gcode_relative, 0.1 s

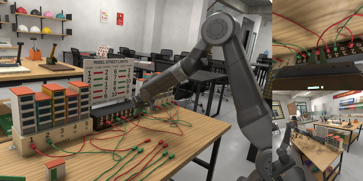R 682 -34 86, 49 -13 -86, 26 97 0, 12. Base. Camera 50 663 466, 66 -71 -26, -71 -70 8

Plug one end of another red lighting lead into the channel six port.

G91 G1 X8.8 Y-0.4 Z-10.1 A0.2 B0.3 C5.4 S0.0
